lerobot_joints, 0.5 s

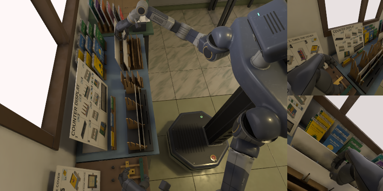R joints 70 71 -51 69 66 -74 -15, 558 -525 942, 11 0 -99, 99 -1 11, 14, tips 15 33 124, 24 61 125, 7 61 125, -10 40 66, -21 39 59. L joints 59 68 -43 73 94 -91 -4, 531 307 1002, -13 -55 -83, -93 35 -9, 57, tips 15 -11 124, 24 -82 125, 6 -83 125, -10 -40 66, -22 -39 60. Torso joints 485. Base. Camera 499 375 1750, -4 -49 -87, -99 10 -1
{"right_j1.pos": 70.2, "right_j2.pos": 70.8, "right_j3.pos": -50.8, "right_j4.pos": 68.5, "right_j5.pos": 66.2, "right_j6.pos": -73.7, "right_j7.pos": -15.5, "right_grip.pos": 14, "right_thumb_x.pos": 15.3, "right_thumb_y.pos": 32.7, "right_thumb_z.pos": 124.4, "right_index_x.pos": 23.7, "right_index_y.pos": 61.1, "right_index_z.pos": 125.0, "right_middle_x.pos": 6.6, "right_middle_y.pos": 61.3, "right_middle_z.pos": 124.9, "right_ring_x.pos": -9.8, "right_ring_y.pos": 40.3, "right_ring_z.pos": 66.0, "right_little_x.pos": -20.9, "right_little_y.pos": 39.2, "right_little_z.pos": 59.3, "left_j1.pos": 59.0, "left_j2.pos": 68.3, "left_j3.pos": -42.7, "left_j4.pos": 73.2, "left_j5.pos": 93.6, "left_j6.pos": -91.4, "left_j7.pos": -3.7, "left_grip.pos": 59, "left_thumb_x.pos": 14.9, "left_thumb_y.pos": -10.9, "left_thumb_z.pos": 124.0, "left_index_x.pos": 23.6, "left_index_y.pos": -82.4, "left_index_z.pos": 125.3, "left_middle_x.pos": 6.0, "left_middle_y.pos": -82.6, "left_middle_z.pos": 125.3, "left_ring_x.pos": -9.8, "left_ring_y.pos": -40.2, "left_ring_z.pos": 66.1, "left_little_x.pos": -21.5, "left_little_y.pos": -39.2, "left_little_z.pos": 59.9, "t1.pos": 485.3, "forward.pos": 0.0, "left.pos": 0.0, "turn_left.pos": 0.0}

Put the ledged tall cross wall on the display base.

{"right_j1.pos": 70.7, "right_j2.pos": 69.3, "right_j3.pos": -51.5, "right_j4.pos": 68.9, "right_j5.pos": 65.6, "right_j6.pos": -73.4, "right_j7.pos": -16.0, "right_grip.pos": 14, "right_thumb_x.pos": 15.3, "right_thumb_y.pos": 32.5, "right_thumb_z.pos": 124.4, "right_index_x.pos": 23.7, "right_index_y.pos": 60.7, "right_index_z.pos": 125.2, "right_middle_x.pos": 7.1, "right_middle_y.pos": 61.3, "right_middle_z.pos": 124.8, "right_ring_x.pos": -9.9, "right_ring_y.pos": 40.2, "right_ring_z.pos": 65.7, "right_little_x.pos": -21.4, "right_little_y.pos": 39.1, "right_little_z.pos": 58.7, "left_j1.pos": 59.0, "left_j2.pos": 68.3, "left_j3.pos": -42.7, "left_j4.pos": 73.2, "left_j5.pos": 93.7, "left_j6.pos": -91.4, "left_j7.pos": -3.7, "left_grip.pos": 59, "left_thumb_x.pos": 14.9, "left_thumb_y.pos": -11.0, "left_thumb_z.pos": 124.0, "left_index_x.pos": 23.7, "left_index_y.pos": -82.4, "left_index_z.pos": 125.3, "left_middle_x.pos": 5.8, "left_middle_y.pos": -82.8, "left_middle_z.pos": 125.4, "left_ring_x.pos": -9.8, "left_ring_y.pos": -40.2, "left_ring_z.pos": 66.1, "left_little_x.pos": -21.5, "left_little_y.pos": -39.2, "left_little_z.pos": 59.7, "t1.pos": 485.3, "forward.pos": -0.1, "left.pos": -0.1, "turn_left.pos": 0.0}
